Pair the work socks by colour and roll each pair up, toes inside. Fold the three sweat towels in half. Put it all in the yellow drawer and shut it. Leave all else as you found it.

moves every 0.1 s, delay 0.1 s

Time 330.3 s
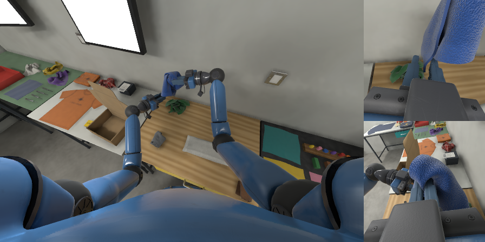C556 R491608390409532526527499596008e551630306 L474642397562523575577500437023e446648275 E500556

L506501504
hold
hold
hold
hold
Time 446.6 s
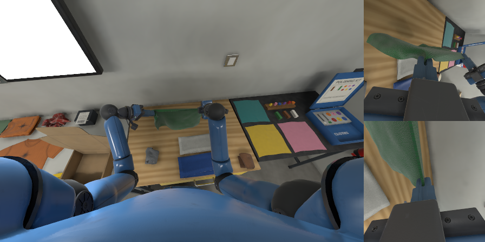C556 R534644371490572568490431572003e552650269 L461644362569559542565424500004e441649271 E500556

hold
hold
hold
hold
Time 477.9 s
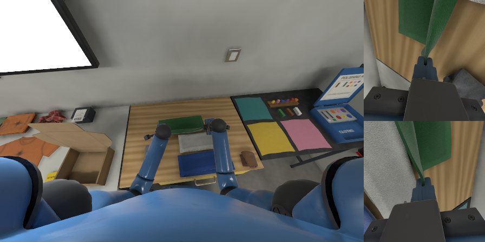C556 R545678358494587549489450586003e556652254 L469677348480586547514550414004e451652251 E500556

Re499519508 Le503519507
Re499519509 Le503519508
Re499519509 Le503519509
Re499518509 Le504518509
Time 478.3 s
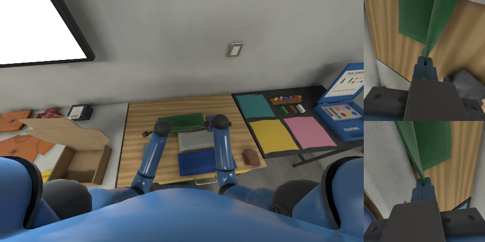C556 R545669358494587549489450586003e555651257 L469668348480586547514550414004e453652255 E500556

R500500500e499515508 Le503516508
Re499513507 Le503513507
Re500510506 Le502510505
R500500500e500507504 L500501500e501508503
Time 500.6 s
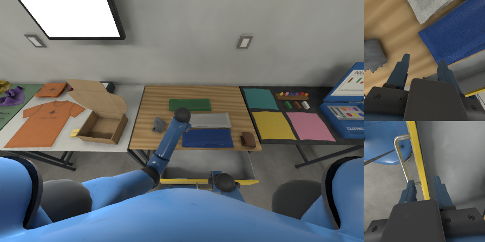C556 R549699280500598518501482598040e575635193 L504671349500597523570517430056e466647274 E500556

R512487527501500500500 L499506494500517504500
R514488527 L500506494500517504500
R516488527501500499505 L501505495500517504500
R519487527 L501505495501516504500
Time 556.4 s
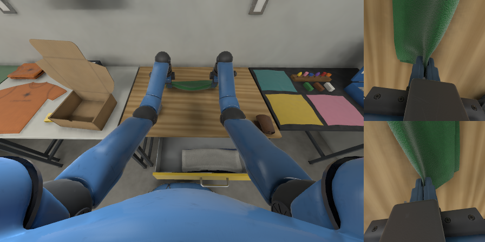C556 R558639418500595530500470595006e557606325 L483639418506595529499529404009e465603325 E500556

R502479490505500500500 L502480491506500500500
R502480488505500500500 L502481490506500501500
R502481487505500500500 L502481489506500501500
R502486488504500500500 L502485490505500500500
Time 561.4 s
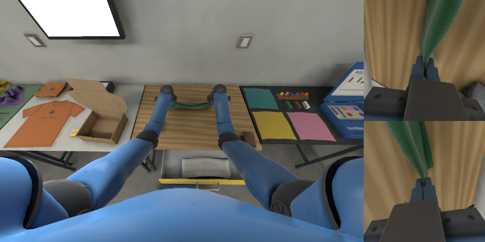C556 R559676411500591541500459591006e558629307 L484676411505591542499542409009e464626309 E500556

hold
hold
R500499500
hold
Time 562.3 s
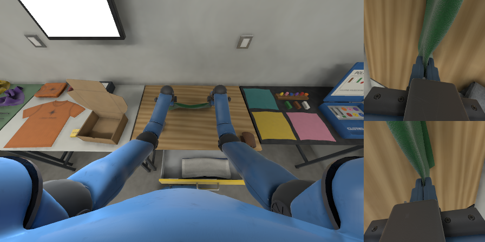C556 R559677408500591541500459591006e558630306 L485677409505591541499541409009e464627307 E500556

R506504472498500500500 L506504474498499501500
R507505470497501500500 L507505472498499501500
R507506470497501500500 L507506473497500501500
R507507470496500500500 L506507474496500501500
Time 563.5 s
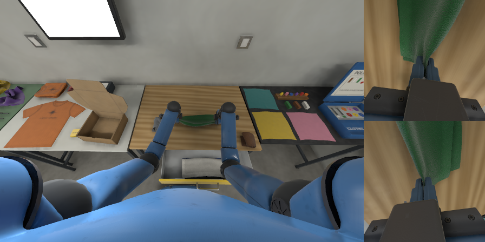C556 R568687371500597523501477597006e560646280 L493688375501597524498524403009e464642287 E500556

R506511471493500499500 L507511475493499500500
R506511471493500500500 L507511475493500500500
R506511470492500500500 L506512475492500501500
R507511470492500500500 L506511475492500501500
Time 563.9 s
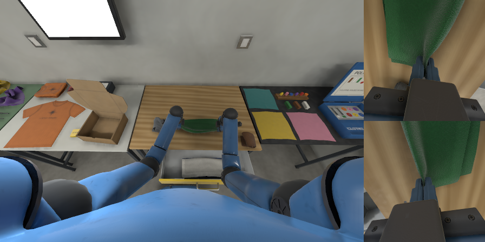C556 R571692358501599513501487599006e560649273 L496693364500599513499513401009e465644283 E500556

R506511472492500500500 L506511475492500500500
R504509477493500500500 L504509480493500500500
R503505485495500500500 L503505486495500500500
R502503492 L502502493497500500500
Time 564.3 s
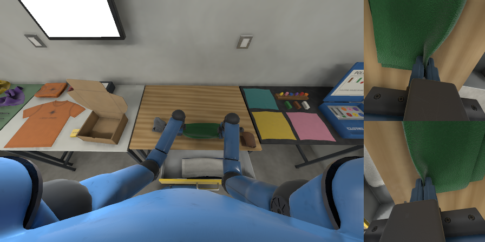C556 R573696347501600503501497600006e560650268 L498697354499600503499503400009e465645280 E500556

hold
R500501499
hold
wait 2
R500501500497500500510
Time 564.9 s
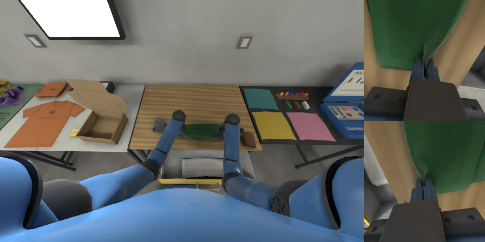C556 R573697345501600501501499600006e560651267 L499698353499600502499502400009e465645280 E500556

R500501500496500500513
R500502501497500500500
R499504502498500500519
R499502503
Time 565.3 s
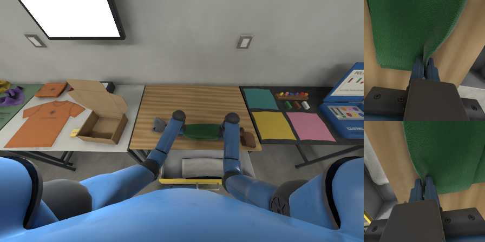C556 R573697345500600498501502600016e561650269 L499698353499600502499502400009e465645280 E500556

R499501504500500500506
R498501504
R498500503500500500507
R498500503
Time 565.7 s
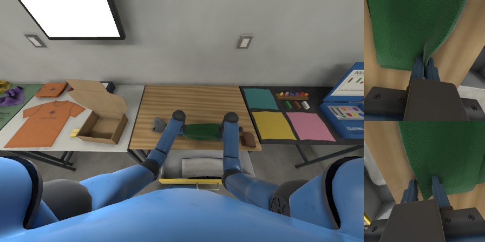C556 R573698347500600497501503600031e561650270 L499698353499600502499502400009e465645280 E500556

R498500504500500500505
R497500504
R497500503
R498500503
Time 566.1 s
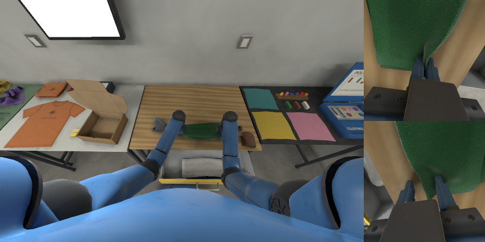C556 R572698348501600497501503600042e560649272 L499698353499600502499502400009e465645280 E500556

R498500504
R498500504
hold
R499500501
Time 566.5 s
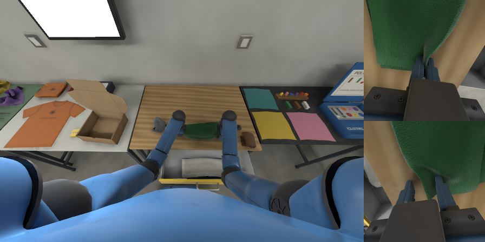C556 R571698350501600497501503600042e560649273 L499698353499600502499502400009e465645280 E500556

hold
hold
hold
R500494500
R501488500501500500500
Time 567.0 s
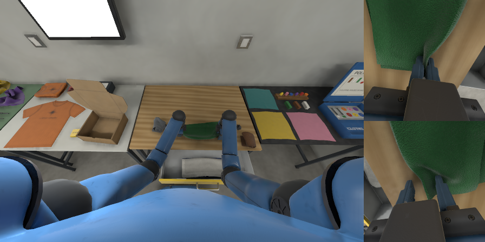C556 R571698350501600497501503600042e560649273 L499698353499600502499502400009e465645280 E500556

R502485502502500500500
R503485504
R506487511501500500500
R510491517501500500500
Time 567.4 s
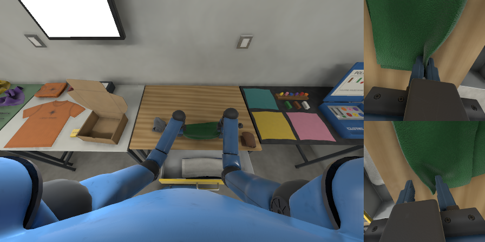C556 R572692351501600499501501600043e561648274 L499698353499600502499502400009e465645280 E500556

R512494521501500500500
R512496523
R512499521
R511501519
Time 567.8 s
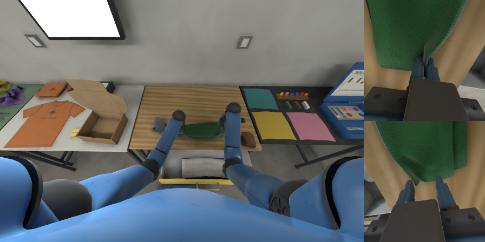C556 R576689360500600500501500600043e563645282 L499698353499600502499502400009e465645280 E500556

R510503519500500500500
R510504519499500500500
R508504515
R505503510
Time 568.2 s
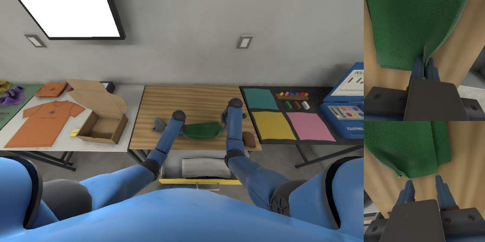C556 R581690368500600499501501600043e566640291 L499698353499600502499502400009e465645280 E500556

R502502505
hold
R500499499
hold
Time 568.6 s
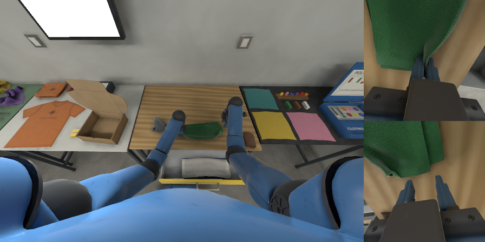C556 R583691371500600499501501600043e567638294 L499698353499600502499502400009e465645280 E500556

R500500500
R499502500
R497504500499500500500
R496507500498500500500
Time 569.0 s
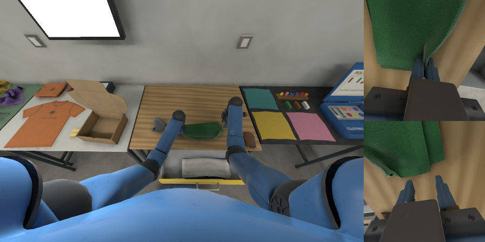C556 R583692371500600499501501600043e566639294 L499698353499600502499502400009e465645280 E500556

R496508501498500500500
R497509500
R498509500499500500500
R498509500498500500500
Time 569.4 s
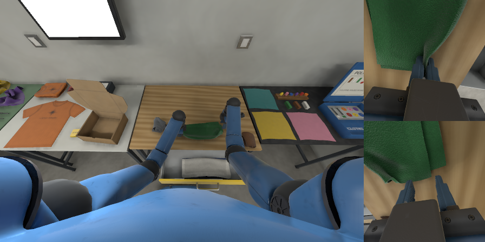C556 R581695371500600496501504600043e566638295 L499698353499600502499502400009e465645280 E500556

R499509500
R500508499
R500505499
R500503499
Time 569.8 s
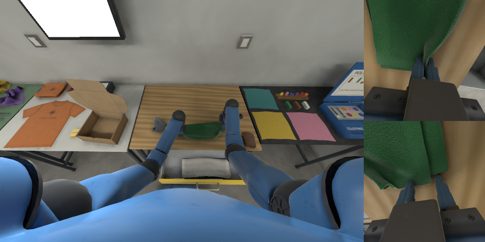C556 R580699371500600495501505600042e566637296 L499698353499600502499502400009e465645280 E500556

hold
R500503499500500500503 L500500500499500500500
R500503499500500500503
hold
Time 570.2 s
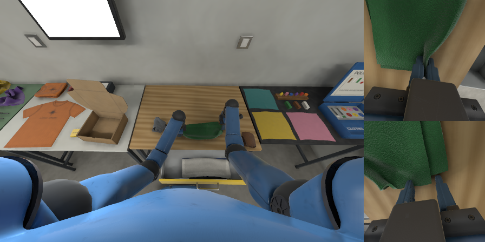C556 R580699371500600495501505600042e566637296 L499698353499600501499501400009e465645280 E500556

hold
R500503499500500500497
hold
hold
R500503499499500500500
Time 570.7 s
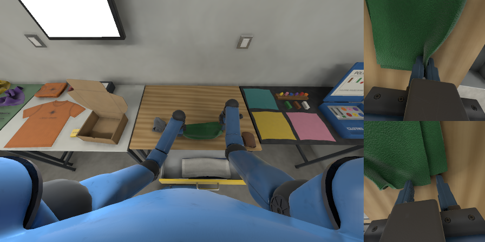C556 R580699371500600494501506600043e566637296 L499698353499600501499501400009e465645280 E500556

R501502499499500499493
R501502498499500499500
R501503498499500500495
R501503497499500500500
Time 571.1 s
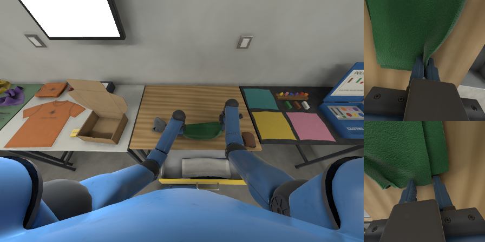C556 R581699371500600492501508600031e566636297 L499698353499600501499501400009e465645280 E500556

R501502496499500500494
R500502496498500500500
R500503497498500499495
R500502496
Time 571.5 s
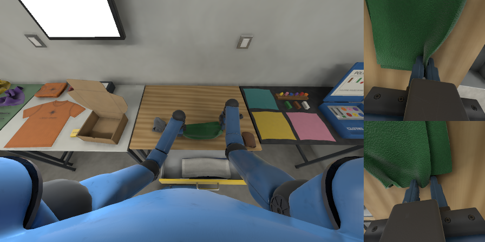C556 R580699369500599489501510599020e566636297 L499698353499600501499501400009e465645280 E500556

R500502496499500500500
hold
hold
R501502497500500500494
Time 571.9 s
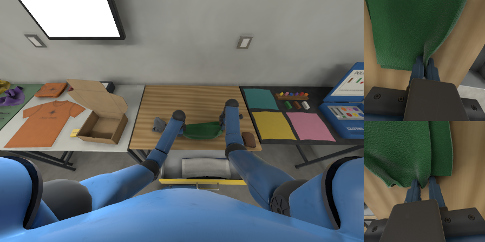C556 R581699369500599489501511599020e566637297 L499698353499600501499501400009e465645280 E500556

R500502496500500500490
R500502496500500500494
R500502496499500500495
R500503496
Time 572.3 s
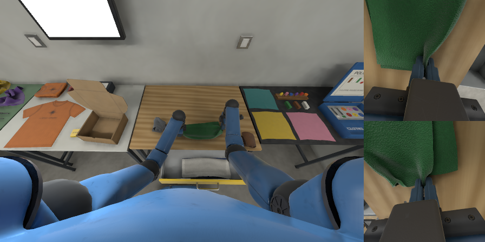C556 R581699368500599489501511599005e566637296 L499698353499600501499501400009e465645281 E500556

R500502497
hold
hold
R501502498500500499490
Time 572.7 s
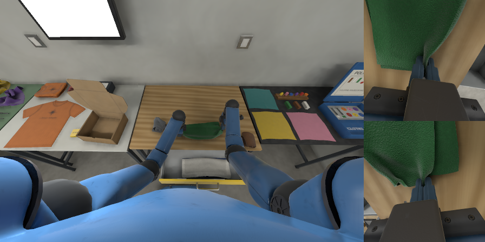C556 R580699367500599488501512599005e566638295 L499698353499600501499501400009e465645280 E500556

hold
R500502499500500500500
hold
R500501499
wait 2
R500500500
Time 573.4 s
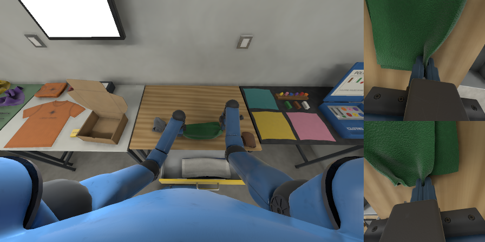C556 R581699367500599489501511599004e566638295 L499698353499600501499501400009e465645280 E500556

R500498501501500500500
R499496501
R499493502501500500500
R499492503502500500500
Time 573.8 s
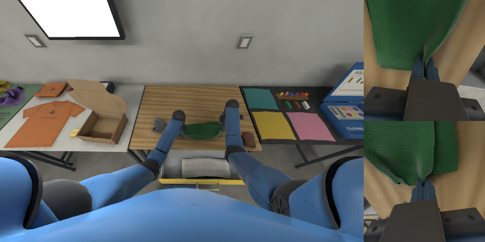C556 R580698367500599489501511599004e566638295 L499698353499600501499501400009e465645280 E500556

R499492503 L500500500
R499494501501500500500
R500496501
R500498501
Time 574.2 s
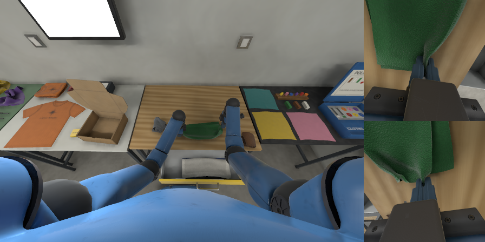C556 R580695368500600491501509600004e566638294 L499698353499600501499501400009e465645280 E500556

hold
hold
R500500500
hold
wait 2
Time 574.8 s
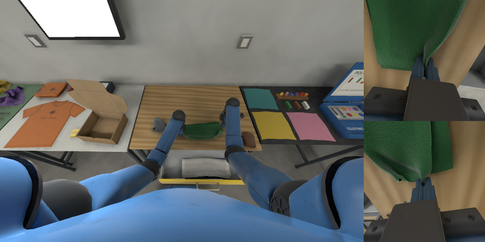C556 R580694368500600491501509600004e566638295 L499698353499600501499501400009e465645280 E500556

hold
hold
hold
hold
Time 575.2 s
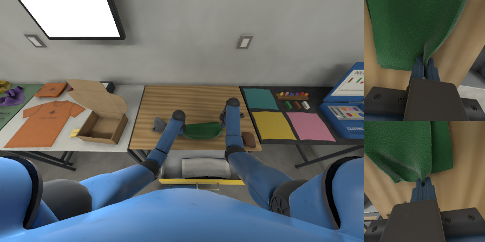C556 R580694368500600491501509600004e566638294 L499698353499600501499501400009e465645280 E500556

hold
R499497501501500500500
R499495503
R498494505501500500500
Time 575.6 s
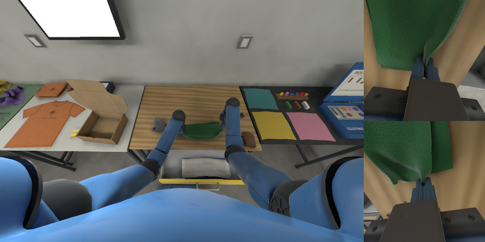C556 R580694368500600492501508600004e565638295 L499698353499600501499501400009e465645280 E500556

R497494506
R497496507501500500500
R496499508
R496501509
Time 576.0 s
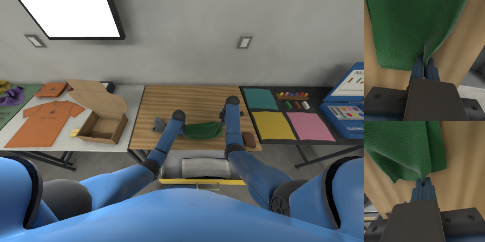C556 R579692371500600493500507600004e565637296 L499698353499600501499501400009e465645280 E500556

R496503509
R496504507
R497505504
R498507503
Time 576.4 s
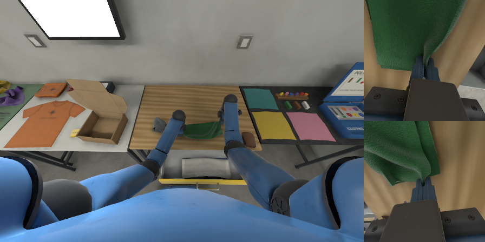C556 R577693375500600493500507600004e565634300 L499698353499600501499501400009e465645280 E500556

R499509502
R499508501
R499505500
R500503500
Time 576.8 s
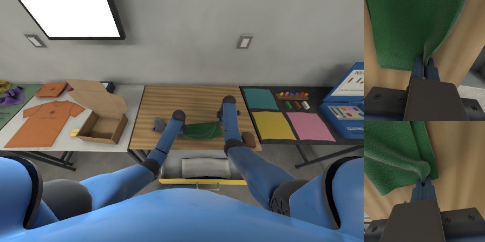C556 R576697376500600493500507600004e565634301 L499698353499600501499501400009e465645280 E500556

R500501500
hold
hold
R500500500500500500511 L500500500500500500510
hold
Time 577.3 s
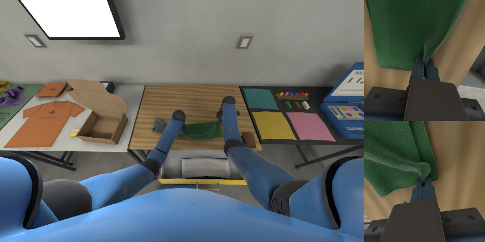C556 R576697376500600493500507600004e565634301 L499698353499600501499501400009e465645280 E500556

hold
hold
hold
hold
